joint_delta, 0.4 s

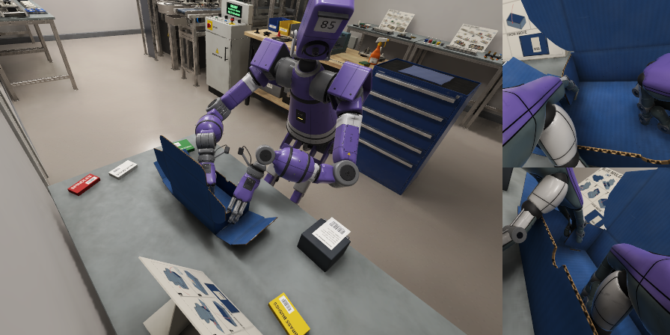R joints 67 29 -50 88 55 -45 -7, 582 -27 14, 14 21 -97, 68 69 25, 0, tips 21 44 80, 18 45 124, 6 43 75, -10 40 66. L joints 70 29 -58 105 20 -83 90, 550 58 30, 8 -33 -94, -90 -43 7, 96, tips 14 37 106, 22 -129 108, 3 -132 107, -13 -131 104. Torso joints 410. Base. Camera 1041 478 739, -63 -45 -63, -65 76 10

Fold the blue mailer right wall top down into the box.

R520516494529505476521500t500501500i498508503m500500500r500500500 L488502519499528512510500t503500501i493496496m507517507r500500500 B500500500
